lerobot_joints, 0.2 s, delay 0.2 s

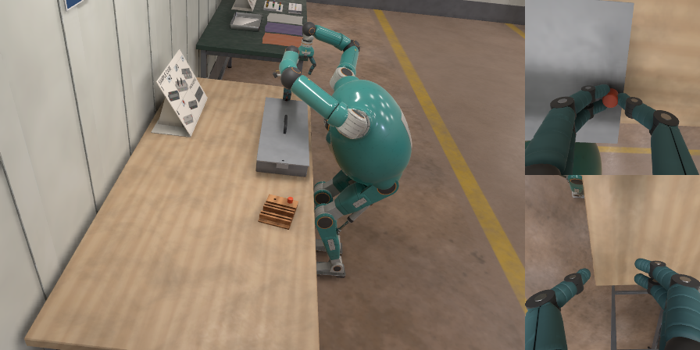R joints 134 132 -75 127 117 -110 27, 289 -439 163, 0 0 -100, 100 2 0, 60, tips 0 -39 145, 12 38 146, -12 38 146. L joints 145 10 -79 74 -68 88 5, 366 -213 107, 0 -1 -100, 1 -100 1, 9, tips 0 14 144, 12 -12 146, -12 -14 146. Torso joints 337. Base. Camera 417 1869 1087, 1 -81 -58, -99 -8 8
{"right_j1.pos": 134.0, "right_j2.pos": 132.3, "right_j3.pos": -75.1, "right_j4.pos": 126.7, "right_j5.pos": 117.1, "right_j6.pos": -109.9, "right_j7.pos": 26.7, "right_grip.pos": 47, "right_thumb_x.pos": 0.0, "right_thumb_y.pos": -38.9, "right_thumb_z.pos": 145.3, "right_index_x.pos": 11.5, "right_index_y.pos": 37.8, "right_index_z.pos": 146.4, "right_middle_x.pos": -11.5, "right_middle_y.pos": 37.9, "right_middle_z.pos": 146.3, "left_j1.pos": 145.4, "left_j2.pos": 9.9, "left_j3.pos": -79.1, "left_j4.pos": 73.5, "left_j5.pos": -67.7, "left_j6.pos": 88.4, "left_j7.pos": 5.4, "left_grip.pos": 8, "left_thumb_x.pos": 0.0, "left_thumb_y.pos": 13.7, "left_thumb_z.pos": 144.0, "left_index_x.pos": 11.5, "left_index_y.pos": -11.6, "left_index_z.pos": 146.2, "left_middle_x.pos": -11.5, "left_middle_y.pos": -14.1, "left_middle_z.pos": 145.6, "t1.pos": 336.7, "forward.pos": 0.0, "left.pos": 0.0, "turn_left.pos": 0.0}

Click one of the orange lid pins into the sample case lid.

{"right_j1.pos": 134.0, "right_j2.pos": 132.3, "right_j3.pos": -75.1, "right_j4.pos": 126.7, "right_j5.pos": 117.1, "right_j6.pos": -109.9, "right_j7.pos": 26.7, "right_grip.pos": 48, "right_thumb_x.pos": 0.0, "right_thumb_y.pos": -39.3, "right_thumb_z.pos": 145.3, "right_index_x.pos": 11.5, "right_index_y.pos": 38.1, "right_index_z.pos": 146.4, "right_middle_x.pos": -11.5, "right_middle_y.pos": 38.2, "right_middle_z.pos": 146.3, "left_j1.pos": 145.0, "left_j2.pos": 9.9, "left_j3.pos": -79.4, "left_j4.pos": 73.6, "left_j5.pos": -68.1, "left_j6.pos": 88.0, "left_j7.pos": 5.3, "left_grip.pos": 0, "left_thumb_x.pos": 0.0, "left_thumb_y.pos": -10.6, "left_thumb_z.pos": 130.7, "left_index_x.pos": 11.5, "left_index_y.pos": 8.7, "left_index_z.pos": 136.7, "left_middle_x.pos": -11.5, "left_middle_y.pos": 7.9, "left_middle_z.pos": 134.6, "t1.pos": 336.7, "forward.pos": -0.1, "left.pos": 0.0, "turn_left.pos": 0.0}
